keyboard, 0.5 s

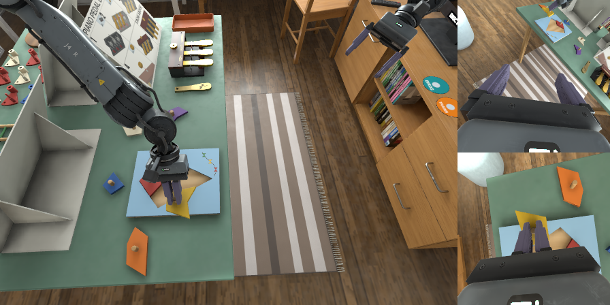R -159 615 208, 4 85 -53, -100 0 -7, 12. L 377 467 557, -66 58 -49, -68 -17 72, 94. Camera 1494, -2 87 49, 100 2 0

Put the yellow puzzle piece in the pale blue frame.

R> a32 f1 w66 e19 x11
